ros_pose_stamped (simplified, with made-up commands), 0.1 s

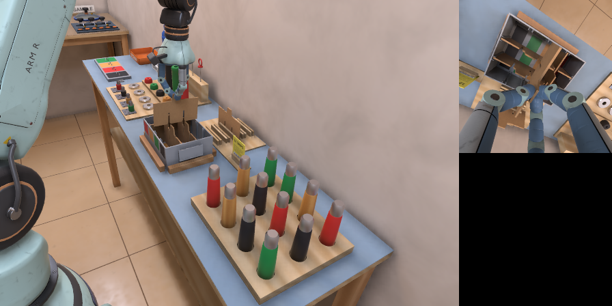R 473 145 155, -6 2 -100, 39 92 0, 0, tips 0 -9 146, 5 5 146, -6 5 145. Base. Camera -93 -438 518, 68 47 -57, 60 -80 5
pose: {position: {x: 0.4731, y: 0.1451, z: 0.1548}, orientation: {x: -0.196, y: -0.980, z: -0.006, w: 0.030}}
gripper: {position: 0.0000}
thumb: {thumb_x: 0.0000, thumb_y: -0.0085, thumb_z: 0.1460}
index: {index_x: 0.0049, index_y: 0.0045, index_z: 0.1459}
middle: {middle_x: -0.0058, middle_y: 0.0048, middle_z: 0.1449}
base: {forward: 0.0000, left: 0.0000, turn_left: 0.000}

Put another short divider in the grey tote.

pose: {position: {x: 0.4738, y: 0.1456, z: 0.1508}, orientation: {x: -0.201, y: -0.979, z: 0.004, w: 0.034}}
gripper: {position: 0.0137}
thumb: {thumb_x: 0.0000, thumb_y: 0.0101, thumb_z: 0.1348}
index: {index_x: -0.0149, index_y: -0.0092, index_z: 0.1298}
middle: {middle_x: 0.0139, middle_y: -0.0077, middle_z: 0.1299}
base: {forward: 0.0001, left: 0.0000, turn_left: 0.000}
